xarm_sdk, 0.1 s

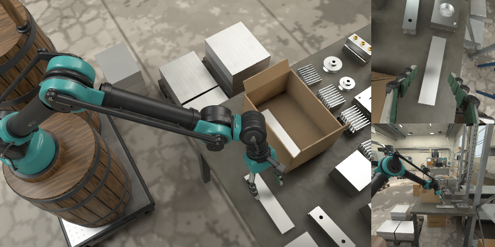R 743 603 89, 45 0 -89, 0 -100 0, 74. Camera 931 318 1156, -43 14 -89, 48 87 -9
arm.set_servo_cartesian([743.3, 603.3, 88.9, -179.9, -26.8, 0.2])
arm.set_gripper_position(544)

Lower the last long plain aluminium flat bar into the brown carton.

arm.set_servo_cartesian([759.2, 600.4, 58.9, -180.1, -26.7, 0.2])
